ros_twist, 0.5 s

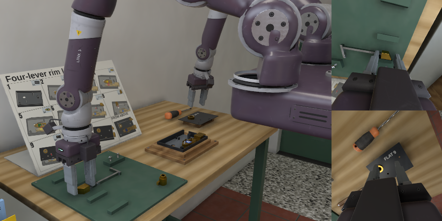R 514 -309 75, 21 -10 -97, -43 -90 1, 46. L 426 355 22, -1 0 -100, 0 100 0, 44. Base. Camera -158 789 424, 58 -76 -29, -79 -61 1

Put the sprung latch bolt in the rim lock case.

right_twist: {linear: {x: 0.000, y: 0.000, z: 0.000}, angular: {x: 0.00, y: 0.00, z: 0.00}}
right_gripper: {position: 0.046}
left_twist: {linear: {x: -0.001, y: 0.000, z: 0.000}, angular: {x: 0.01, y: 0.00, z: 0.00}}
left_gripper: {position: 0.000}
cmd_vel: {linear: {x: 0.000, y: 0.000}, angular: {z: 0.000}}
